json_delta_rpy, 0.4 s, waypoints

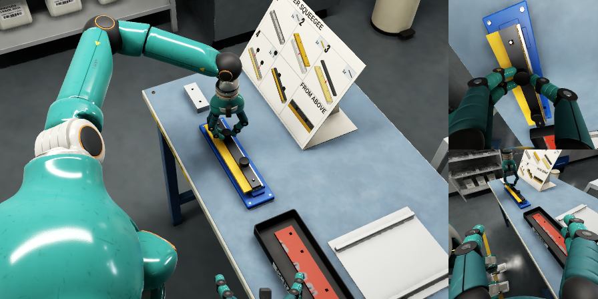R 335 -47 242, 24 86 -45, 96 -26 2, 126, tips 0 -75 146, 12 74 147, -12 74 147. L 395 475 71, 0 -2 -100, 99 -13 1, 18, tips 0 18 146, 12 -19 147, -12 -16 146. Base. Camera 178 -421 1120, 14 62 -77, 98 -22 1

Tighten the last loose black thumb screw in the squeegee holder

{"right": {"position": {"x": -0.3, "y": 0.5, "z": 0.3}}, "left": {"position": {"x": -1.6, "y": 2.7, "z": -0.1}, "rotation": {"roll": 0.9, "pitch": -0.7, "yaw": -54.2}, "grip": 0.03, "thumb": {"thumb_x": 0.0, "thumb_y": -11.4, "thumb_z": -4.2}, "index": {"index_x": 0.0, "index_y": 10.3, "index_z": -2.9}, "middle": {"middle_x": 0.0, "middle_y": 7.3, "middle_z": -2.7}}, "base": {"forward": 0.0, "left": 0.1, "turn_left": 0.0}}
